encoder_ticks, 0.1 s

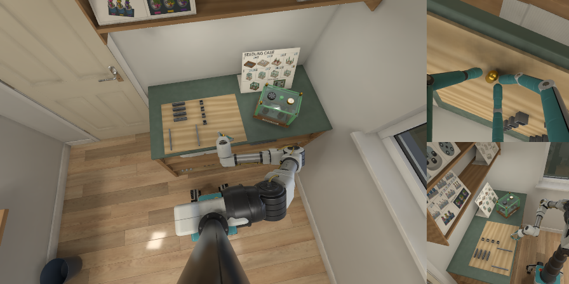R joints 38 46 -91 121 0 -81 9, 494 -153 29, 59 -10 -80, 17 99 0, 22, tips 0 -35 199, 7 4 200, -7 4 200. Torso joints 502. Base. Camera 30 -18 1161, 36 -6 -93, -17 -99 0
2482,2571,1008,3430,2053,1121,2146,22,0,-35,199,7,4,200,-7,4,200,502,0,0,2048

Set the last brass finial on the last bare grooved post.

2480,2568,1008,3413,2051,1137,2146,22,0,-35,199,7,4,200,-7,4,200,502,0,0,2048
